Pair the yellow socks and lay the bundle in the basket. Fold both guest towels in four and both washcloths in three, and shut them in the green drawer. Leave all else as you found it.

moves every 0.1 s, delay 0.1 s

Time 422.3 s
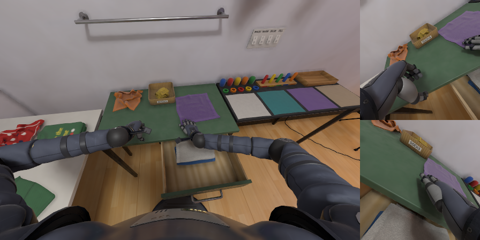C552 R507670346487598516486482597029t555604574i527643597m504653602r482645597l461622586e589599289 L447639330513599509515507401042t515481625i521425626m504424625r488424621l473422609e372577269 E500552

R497502490
R499502495
hold
hold
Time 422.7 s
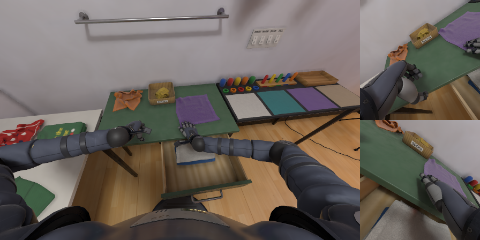C552 R506670343487598516485482597029t555604574i527643597m504654602r482645597l461622586e589601287 L447639330513599509515507401042t515481625i521425626m504424625r488424621l473422609e372577269 E500552

hold
R500495499
R501489498e504491505
R503481500499499500500r500500501
R506476501m500502498r500501500
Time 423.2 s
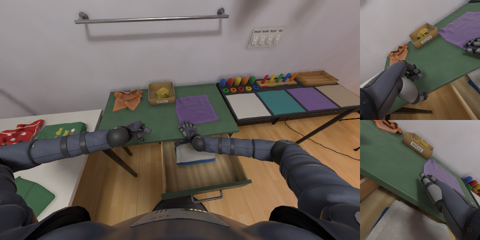C552 R507667342487598515485483597028t555604574i527643597m504651605r482644598l461622586e591598288 L447639330513599509515507401042t515481625i521425626m504424625r488424621l473422609e372577268 E500552

R509475502499498500500
R513477503498498500500r500500499
R518479506498498500500
R522481508498497500500
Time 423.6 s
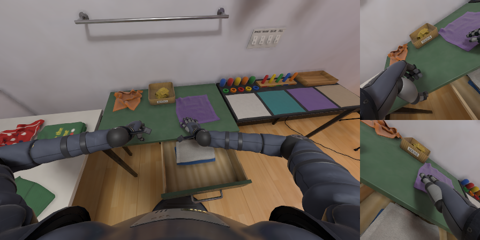C552 R510657343487598514483484597029t555604574i527643597m504653603r482645598l461622586e596593289 L447639330513599509515507401042t515481625i521425626m504424625r488424621l473422609e373577269 E500552

R526483510497497501500r500499500e522476498
R528485511498498501500r500499500e521476497
R523490509499498500500r500503496
R516494507499499500500
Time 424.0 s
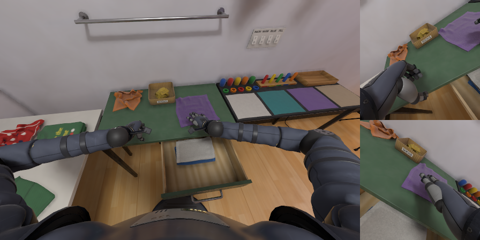C552 R523649347486598510479487597029t555604574i527643597m504653602r483640604l461622586e607581287 L447639330513599509515507401042t515481625i521425626m504424625r488424621l473422609e372577268 E500552

R509497504
hold
hold
hold
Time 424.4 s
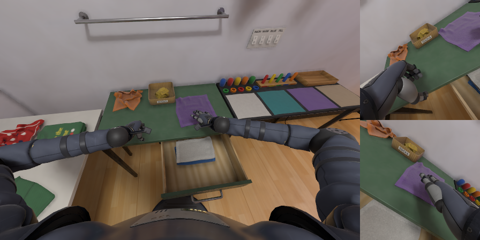C552 R526648349486599509479488597029t555604574i527643597m504653602r483642602l461622586e609580287 L447639330513599509515507401042t515481625i521425626m504424625r488424621l473422609e372577268 E500552

Rt503498501i500499502r500501498
Rt519481511i498491510m500494506
Rt521452530i496479519m500479516r501496503l501498503
Rt500424544i495470522m500467519r503481513l505492509
Rt457411539i496472517m500466514r504474515l509486514
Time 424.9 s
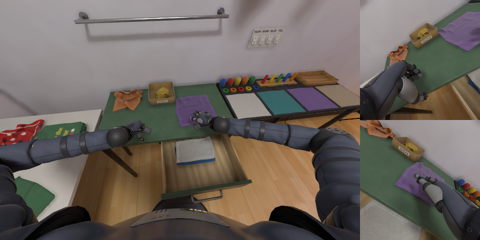C552 R526648349486599509479488597039t573586586i525634607m504645610r483639605l461622586e608580287 L447639330513599509515507401042t515481625i521425626m504424625r488424621l473422609e372577268 E500552

Rt445429521i498482509m500477508r503477512l510485513
Rm500486503r501488505l506490508
Rt482481497r501492502
Rt491493498
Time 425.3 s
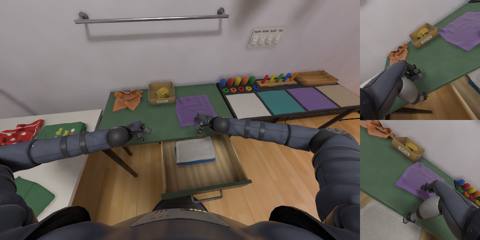C552 R526648349486599509479488597096t526495625i521606624m504610625r487612621l471606601e608580287 L447639330513599509515507401042t515481625i521425626m504424625r488424621l473422609e372577268 E500552

R501500502t493509500i500492501m500491500r500489500l501493504 L501500501
R503500504i500488501m500488500r500487500l501491505 L504500504
R507500509499499500500t498512500i500487500m499488500r500488500l501491504 L508500510
R512500514t499511500i500488500m499488500r500487500l501490504 L512500517
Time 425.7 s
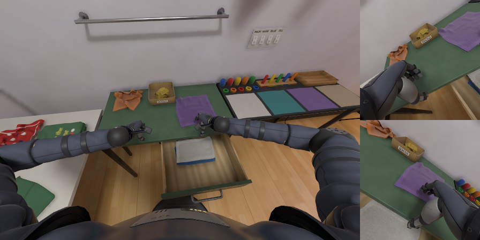C552 R527648350486599509478488597086t516497625i521598625m505599625r488599621l472599605e609580287 L448639331513599509515507401042t515481625i521425626m504424625r488424621l473422609e373577269 E500552

R516500520499500500500t500512500i500487500m500488500r500487500l500491503 L517501523500499500500
R519500523t500513500i500487500m500488500r500488500l500488502 L522502527e522507526
R520500525499500500500t500511500i500489500m500488500r500489500l500488501 L524504528500499500500e524506527
R519500525498500500500t500504500i500498500m500499500r500495500l500494500 L525504528499499500500
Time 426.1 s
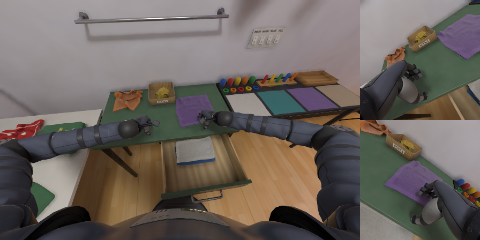C552 R533648358486599507478490597057t515511624i521581625m504584625r488583621l472586609e609577288 L455640340513599509516507402042t515481625i521425626m504424625r488424621l473422609e380581278 E500552

R517499524t501514498i500493499m500497499r500496500l500496500 L525505527
R517499524499500500500t500499500i500499500m500499500 L525505526500499500500
R516500523499500501500t500511498i500492499m500494499 L526505525
R514500522499500501500t499496501i500501501m500498501e493490510 L527505525500499500500
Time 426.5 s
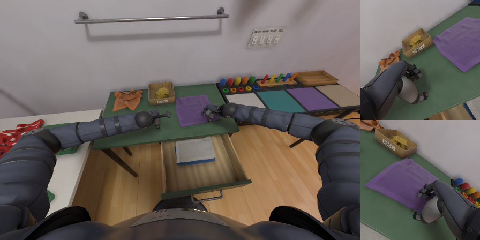C552 R541648369486599505478492597039t516522624i521574625m504579625r488577621l472578610e608573290 L467642353513599507517505402042t515481625i521425626m504424625r488424621l473422609e392584289 E500552

R513500521499500500500m500498500 L527507524500499500500
R512501520499500499500 L527508523
R512503519m500499500 L528508522500499500500e533503515
R511504519499500500500 L529509521500498500500e535502514
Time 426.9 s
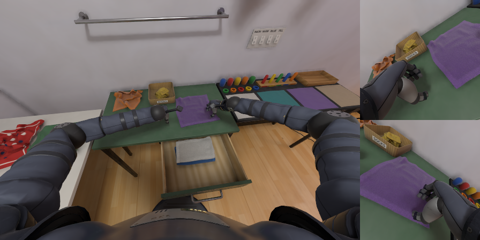C552 R547649378485599503478494597041t515519625i521575626m504576625r488576621l472578610e604570295 L479646364512599507519505402042t515481625i521425626m504424625r488424621l473422609e407587297 E500552

R511507519 L529510520e536504512
R509508518 L529512519501499500500e537505509
R508508516 L527512518501499499500
R506508513499500499500 L524511514500499500500
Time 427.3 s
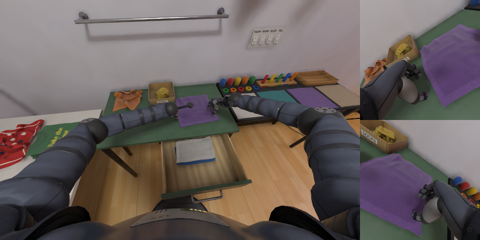C552 R551651386485599501478495597041t515519625i521575626m504575625r488576621l472578610e599571298 L491650373512599507521504402042t515481625i521425626m504424625r488424621l473422609e423589302 E500552

R504507509 L518508510500499500500
R502503506 L512505506
R502502503 L506502503
hold
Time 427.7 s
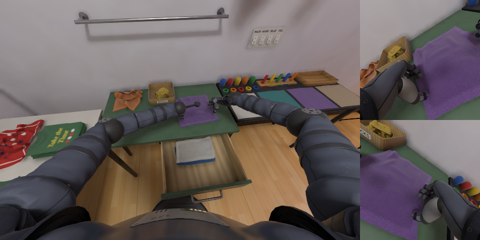C552 R553654391486599500477496597041t515519625i521575626m504575625r488576621l472578610e594574300 L500654378513599507522504402042t515481625i521425626m504424625r488424621l473422609e435590303 E500552

hold
L500500500
hold
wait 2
R499502500 L500502500
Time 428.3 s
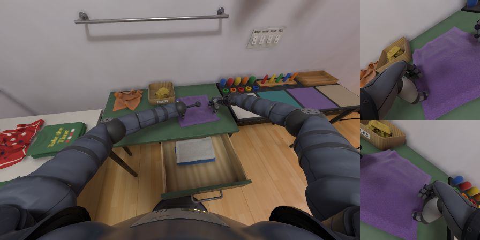C552 R554655391486599501478496597041t515519625i521575626m504575625r488576621l472578610e594574300 L500655378513599507522504403042t515481625i521425626m504424625r488424621l473422609e435590304 E500552

R499505500 L499504500
R499507500 L499507501
R500508500 L499508501
R499509500 L500509501
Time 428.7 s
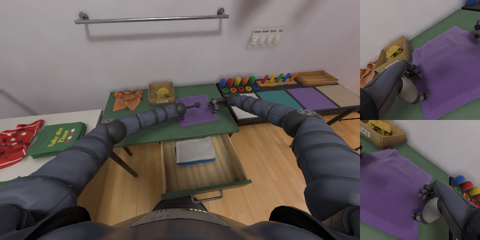C552 R553657392486599501478496597041t515519625i521575626m504575625r488576621l472578610e593576301 L500657379513599507522504403042t515481625i521425626m504424625r488424621l473422609e436591303 E500552

R499509500 L499509501
R500507501 L499507500
R499505501 L500505500
R500505500
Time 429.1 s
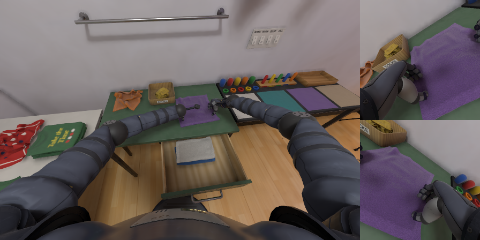C552 R553660392486599501478496597042t515518625i521575626m504575625r488576621l472578610e590578301 L500660379513599507522504403041t515481624i521425626m504424625r488424621l473422609e438593303 E500552

R500505500
Rt501501500 Lt500501500m500501501
Rm500502501
Rt501505500i500494500m500497501r500496500l500498500 Lt500496500i500506499m500504500r500504500l500504500
Rt500506500m500495500r500495500l500497500 Lm500506500l500505500
Ri500493500m500495500r500495500 Lt500495500i500506500r500504500
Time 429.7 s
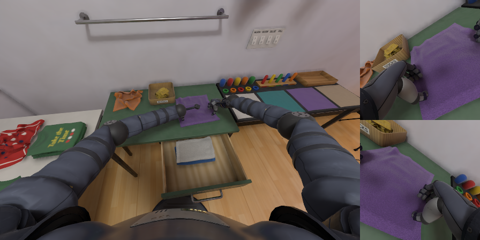C552 R553659392486599501478496597041t515518625i521574626m504574625r488575621l472577610e590578302 L500660379513599507522504403040t515481624i521426626m504425626r488425621l473423609e438593303 E500552

Rt500505500i500493500m500494500r500495500l500497500 L499505501t500495500i500504500m500505500r500504500l500505500
Rt500505500i500493500m500495500r500495500l500496500 Li500504500m500505500r500504500l500505500
Rt500505500i500493500m500495500r500495500 Lt500495500i501505500m500505500r500504500l500505500
Rt500506500i500493500m500495500r500495500l500496500 Lt500495500i501504500m500505500r500504500l500505500
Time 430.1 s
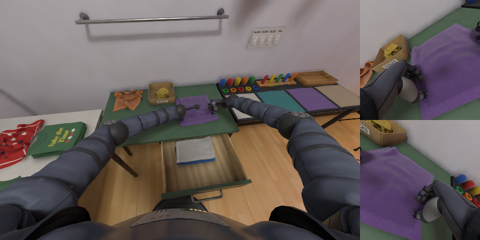C552 R553659393486599501478496597028t515523625i521564626m504568625r488569621l472573610e590578302 L500660380513599507522504402030t515478625i520433625m504431625r488430621l472430609e438593303 E500552

Rt500506499i500493499m500495500r500495500l500495500 Lt500494500i500505500m500505500r500504500l500505500
Rt500507499i500493499m500495500r500495500l500494500 Lt500494500i500505500m500505500r500504500l500505500
Ri500494499m500495500r500495500l500494500 Lt500494500i500505500m500505500r500504500l500505500
Rt499504500i500495500m500496500r500495500l501494500 Lt499493500i500505500m500505500r500504500l500505500
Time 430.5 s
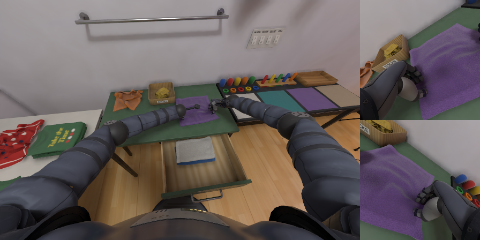C552 R553660392486599501478496597015t515529624i521556625m504562625r488563622l472567610e590579302 L500660380513599507522504402021t516474625i521439625m504436626r488435621l472436609e438593303 E500552

Rt499504500i500496500m500496500r500495500l501493500 Lt499493500i500505500m500506500r500504500l500505500
Rt500504500i500495499m500496500r500495500l500494500 Lt499492499i500506500m500506500r500504500l500506500
Rt500505500i500495499m500496501r500495500l500494499 Lt499498499i500506500m500506500r500504500l500506500
Rt500506500m500496501r500495500l500494499 Li500506499m500506499r500504500l500506500
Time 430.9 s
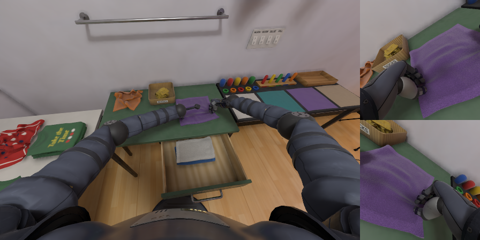C552 R553660393486599501478496597007t515531625i521551625m504557625r488556622l472559610e590579302 L500660380513599508522505402010t516468625i521445626m504442626r488440621l472442609e438593303 E500552

Rt500507499m500495500r500495500l500494500 Li500507499m500506500r499504500l501506500
Rt500503499m500494500r500495500l500495500 Lm500505500r499504500l501505500
Rm500497500r500495500l500495500 Lt499498500m499500500r500505500
Rt501518495i499492497m500497498 Lt501485496i499506498m500503498r500508500
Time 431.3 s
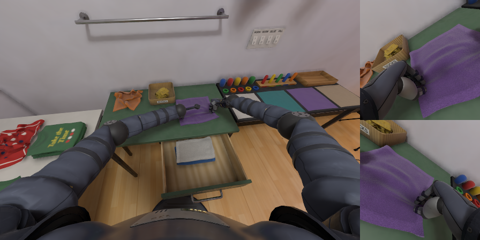C552 R553659393486599501478495597004t515532625i521550625m504552626r488550622l472551609e590578301 L500659380513599508522505403005t516469625i522451625m504448626r487446621l473450610e438592303 E500552

Rt503531489i498486494m501494496 Lt502472489i498512494m500506496
R501506498t504539481i497480490m501492494 Lt504464483i497518491m501510495
Rt504538481m501491495
hold
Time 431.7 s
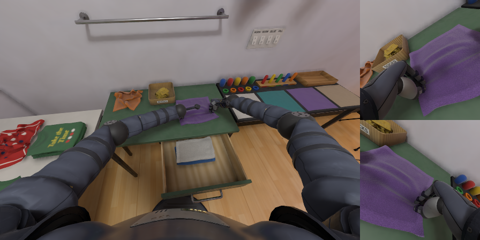C552 R553659393486599501478496597001t516535625i522550626m505551625r488547622l472549609e590578301 L500660380513599508522505402000t515464624i522451625m504448624r487452622l473451609e438593303 E500552

Lt504468484
Li497520490m500510495
Lt504469485
Lt504469485i497521490
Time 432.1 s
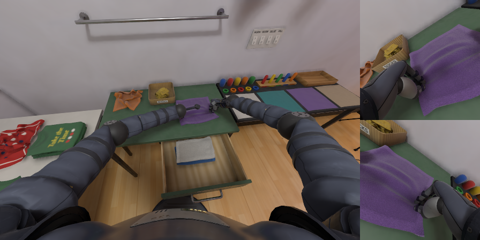C552 R553659393486599501478496597000t516536625i522550626m505551624r488547622l472549609e590579301 L500660380513599508522505402000t516460622i521451625m504448625r487453621l473451609e438593303 E500552

Lm501510495
hold
hold
Lm502511495
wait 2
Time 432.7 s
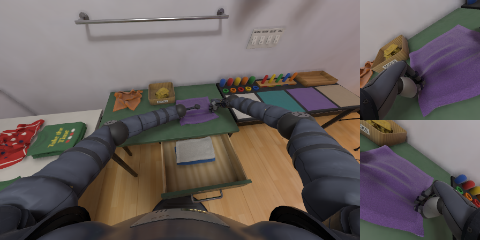C552 R553659393486599501478496597000t516536625i522550626m505551624r488547622l472549609e590578301 L500660380513599508522505402000t515456622i521451625m504449625r487453621l473451609e438593303 E500552

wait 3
Lt503478489i498515493m500506496r500497501l499497501
Lt501498498i500497499m499491500r499485502l496485502
Lt500523503i502475501m499475501r498470501l498471501
Lt500533504i501467501m499472501r500469500l501471499
Lt500536502i499473500m500476500r502476499
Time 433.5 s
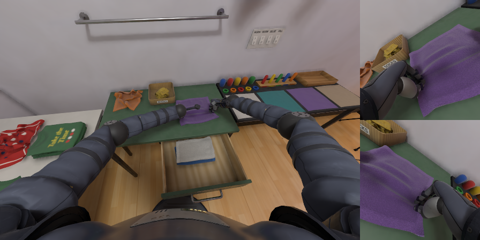C552 R553659393486599501478496597000t516536625i522550626m505551624r488547622l472549609e590578301 L500660379513599508522505402001t516459621i522445625m504441625r486440622l469436612e438593303 E500552

Lt499529500i498485499m500481499r503483498l502490498
Lt499523498i499496499m500486499r502491498
Lt499517498r500499500
Lt499505500i500501500r499504501l500502500
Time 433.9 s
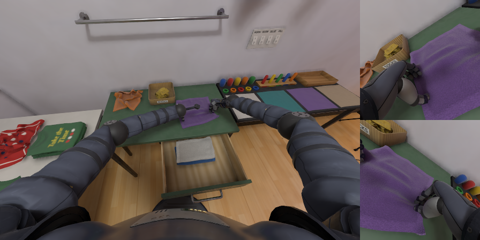C552 R553660392486599501478496597000t516536625i522550626m505551624r488547622l472549609e590578301 L500660380513599507522504403062t516492624i521417626m504413624r489413621l472416609e438592303 E500552

Lt500482501i500507500m500505501r499507501
Lt501467497i499514498m500510500
Lt502459493i499517498m500513500
Li500513498m500512499r500505500l500504500
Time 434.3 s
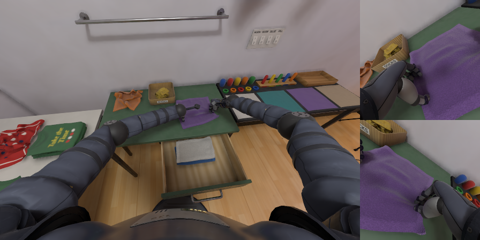C552 R553659393486599501478496597000t516536625i522550626m505551624r488547622l472549609e590579302 L500660379513599507522504402049t516484624i521424625m504415625r488419622l472418609e438593303 E500552

Lt500489498i500508499m500511500r500510500l500510500
Lt499504503i500503500m500509500r500512500l500512500
Lt498508504r500510500l500510500
Lt499508503i500500501m500504501r500508500l501507500
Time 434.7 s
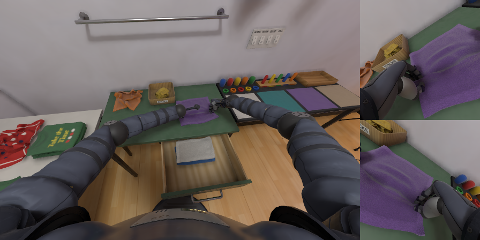C552 R553659392486599501478496597000t516536625i522550626m505551624r488547622l472549609e590578301 L500660380513599508522505403011t517458619i520437623m504428624r488428622l472427609e438593303 E500552

L500502500t499507502i500499501l501505500
L500500500t499506502r500504500
L500497499t499505502l500502500
L500494500
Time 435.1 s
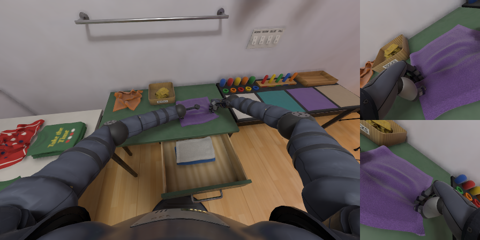C552 R553660392486599501478496597000t516535625i522550626m505551624r488547622l472549609e590578301 L500660379513599508522505403019t516467623i520436625m504431625r488436622l473434609e438593303 E500552

L500493501m500501500r500502500l500502500
L501493501t500506501i501494501m500499501r500492500l500492500e498494503
L500494501t500514500i501485501m500490500r500486500l500487500
L500496501t500517500i500483501m500486500r500481500l500484500
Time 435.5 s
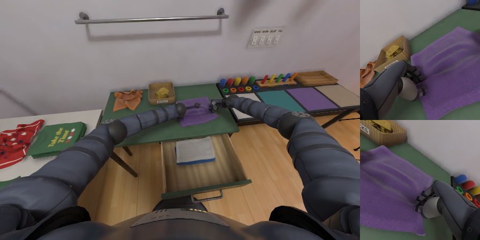C552 R553660392486599501478496597000t516535625i522550626m505551624r488547622l472549609e590578301 L500657379513599507522505403023t515471624i521435625m504431625r488436622l473434609e437591304 E500552

Li500488500r500488500l500489500
Lr500493500l500493500
Ll500496500
Lt500501500
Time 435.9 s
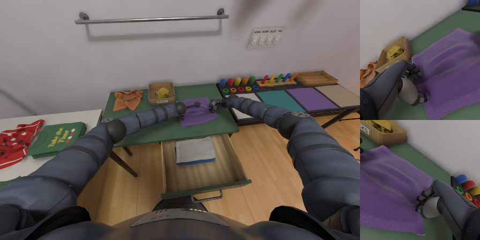C552 R553660392486599501478496597000t516535625i522550626m505551624r488547622l472549609e590578301 L500656379513599507522504403054t515488624i521418626m504418625r488419622l472418610e436590304 E500552

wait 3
L500501501
hold
hold
L501503500t500495500i500504500m500504500r500504500l500503500
L502505499499500500500t500494500i500503500m500501500r500505500l500505500
L502507498t501483498i500508499m500504499
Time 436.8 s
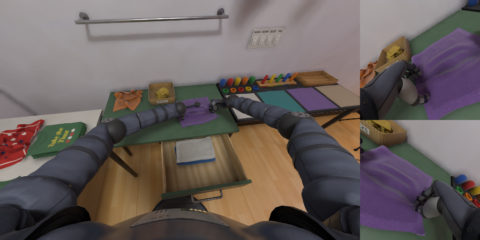C552 R553660392486599501478496597000t516535625i522550626m505551624r488547622l472549609e590578301 L500656379513599507522504403054t515488624i521419625m504418625r488418622l472416610e436591304 E500552

L502507497499500500500t500497500i500502500m500501500
L502507497t501487498i500508499m500506499
L502507497t500507501i500498501m500502501
L502507497i500498500
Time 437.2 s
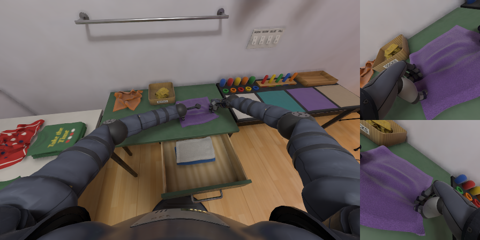C552 R553660392486599501478496597000t516535625i522550626m505551624r488547622l472549609e590578301 L501659378513599506522503402039t515477624i521425625m504422625r488422622l472420610e437592303 E500552

L502505497
L501504498t499506500m500499500
L500504499499500500500
Lt499505500
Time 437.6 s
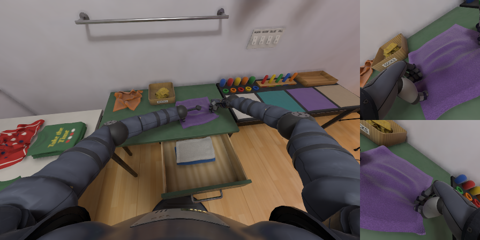C552 R553660392486599501478496597000t516536625i522550626m505551624r488547622l472549609e590579301 L502660377513599506522503402043t515481624i521423625m504423625r488422622l472420610e438593303 E500552

hold
Lt500503501l500499500
Lt500496500i500504500m500505500r500505500l500503500
hold
Lt500496500i500505500m500505500r500505500
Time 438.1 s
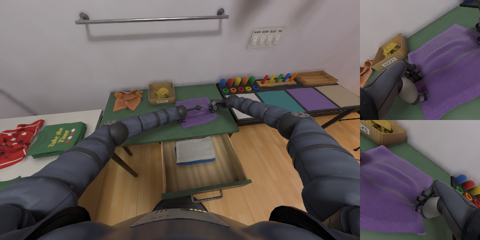C552 R553660392486599501478496597000t516536625i522550626m505551624r488547622l472549609e590579301 L502660377513599506522503402043t515483624i521425625m504424625r488424622l472422610e438593303 E500552

Lt500496500i500504500m500505500r500505500l500503500
Li500504500r500505500l500504500
Lt500496500i500504500m500504500r500505500
Lt500496500i500504500m500504500r500505500l500504500
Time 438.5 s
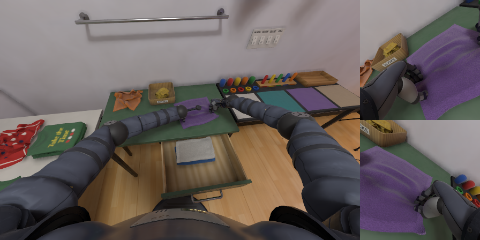C552 R553660393486599501478496597000t516536625i522550626m505551624r488547622l472549609e590579301 L502660376513599506522503402035t515480624i521430625m504430625r488430622l472426610e438593303 E500552

Lt500496500i500504500m500504500r500505500l500504500
Lt500495500i500504500m500504500r499505500l500504500
Li500504500m500504500r499506500l500506500
Lt499495500i500504500m500504501r500506500l500506500
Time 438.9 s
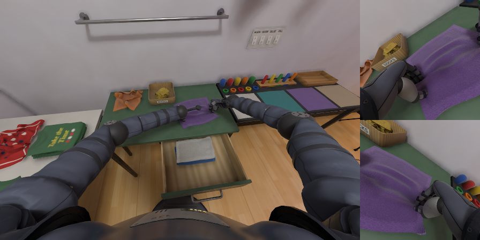C552 R553660393486599501478496597000t516536625i522550626m505551624r488547622l472549609e590579301 L502660376513599506522503402026t516476624i521435625m504435625r487437622l472432610e438593303 E500552

Lt499495500i500505500m500504501r500506500l500506500
Lt499495500i500505500m500504500r500506500l501506500
Lt500494500i500505500m500505500r500506500l501506500
Lt500494500i500505500m500504500r500506499l500506500
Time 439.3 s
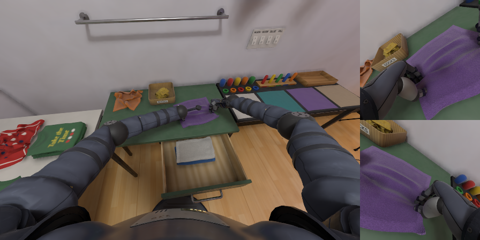C552 R553660392486599501478496597000t516536625i522550626m505551624r488547622l472549609e590579301 L502660377513599506522503402017t515472625i521440625m504440625r487443622l472439610e438593303 E500552

Lt500494500i500505500m500504501r500506499l500506499
Lt500494500i500505500m500504501r500506500l500506499
Lt499494500i500506500m500504501r500505500l500506500
Lt499493500i500506500m500505500r500504500
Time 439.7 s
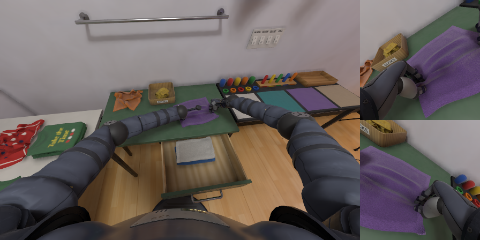C552 R553660393486599501478496597000t516536625i522550626m505551624r488547622l472549609e590579301 L502660377513599506522503402006t516466625i521446626m504445626r487450622l472446609e438593303 E500552

Lt500492499i500507498m500506499l500504500
Lt500496499m500506499
Lt500486495i499508497m500503498
Lt502472489i498514494m500506496
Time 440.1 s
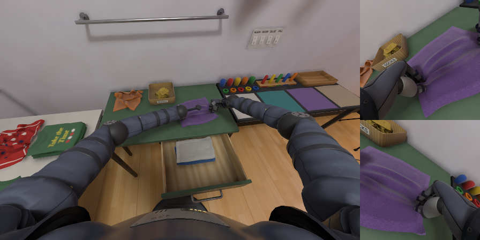C552 R553660393486599501478496597000t516536625i522550626m505551624r488547622l472549609e590579301 L502659377513599506522503402003t515466626i522448626m504449626r487453622l472451609e438593303 E500552

Lt504461482i497520491m501509495
Lt504460480i497522490m501510495
hold
hold
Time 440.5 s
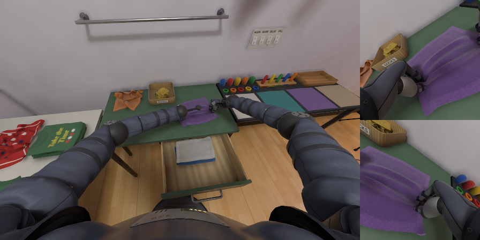C552 R553660393486599501478496597000t516536625i522550626m505551624r488547622l472549609e590579301 L502660377513599506522503402000t515463625i521448626m505449625r487453622l472451609e438593303 E500552

hold
hold
hold
Lm500510495
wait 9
R501501499e500496500 L499500501e500496500
R501493499e500489500 L499493501e500488500
R500484500t504537482e500482500 L500484501e500481500
R500476499e502477500 L500475500e499478501
